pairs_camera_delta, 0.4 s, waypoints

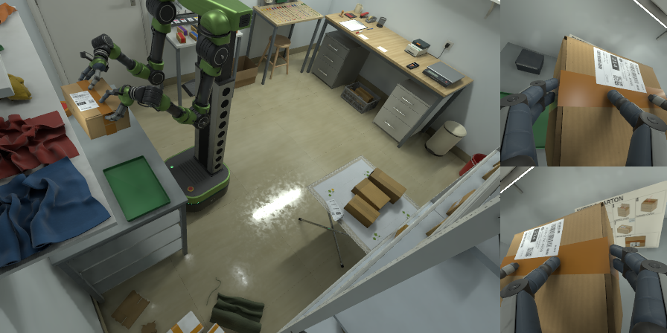R -774 -385 1307, -44 89 -8, -76 -33 56, 74, tips 0 -44 145, 12 44 147, -12 49 146. L -644 -258 1234, -86 48 16, -46 -88 14, 73, tips 0 45 145, 12 -43 147, -12 -48 146. Base. Camera 1333, 16 -61 -77

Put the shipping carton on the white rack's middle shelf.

R: position x=+8 y=+5 z=-4 rotation rx=-0.8 ry=-0.2 rz=-1.5 grip=-15 thumb thumb_x=+0 thumb_y=+0 thumb_z=+1 index index_x=+0 index_y=-22 index_z=-2 middle middle_x=+0 middle_y=-45 middle_z=-10 | L: position x=-5 y=-8 z=+4 rotation rx=+0.8 ry=+0.1 rz=+1.6 grip=-15 thumb thumb_x=+0 thumb_y=-1 thumb_z=+0 index index_x=+0 index_y=+22 index_z=-2 middle middle_x=+0 middle_y=+45 middle_z=-10 | base forward=+15 left=+39 turn_left=+9.6
